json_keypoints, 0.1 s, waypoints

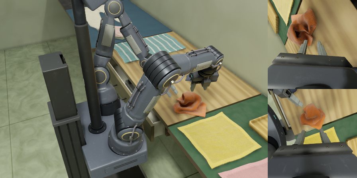R 435 -139 324, 10 36 -93, 97 -26 0, 50. L 409 38 181, 44 -48 -75, -51 55 -66, 34. Base. Camera -197 -929 1032, 30 75 -59, 92 -39 -4
{"right": {"points": [423.5, -182.7, 434.9, 401.5, -130.2, 323.5, 469.1, -148.5, 323.6]}, "left": {"points": [356.0, 96.1, 271.5, 395.3, 53.0, 163.3, 423.0, 23.0, 198.7]}, "base": [0.0, 0.0, 0.000]}

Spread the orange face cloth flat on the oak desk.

{"right": {"points": [422.9, -181.7, 435.3, 401.1, -129.5, 323.8, 468.6, -148.3, 323.9]}, "left": {"points": [355.9, 96.3, 271.1, 395.3, 53.4, 162.7, 423.1, 23.5, 198.1]}, "base": [-0.2, -0.5, -0.001]}
